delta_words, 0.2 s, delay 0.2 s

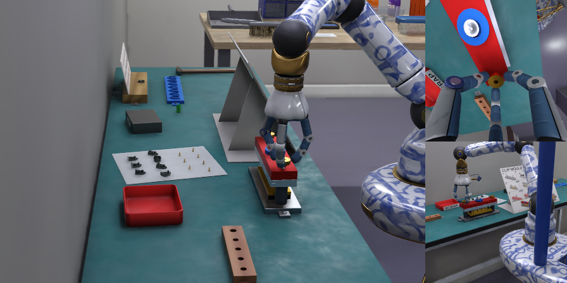R 160 504 1323, 0 100 0, 70 0 -71, 31, tips 0 -23 146, 20 12 146, -21 11 146. Base. Camera 623, 1 34 94, 100 -2 0

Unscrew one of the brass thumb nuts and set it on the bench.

R down 1 cw 56 open 2t500498500i500500500m499501500
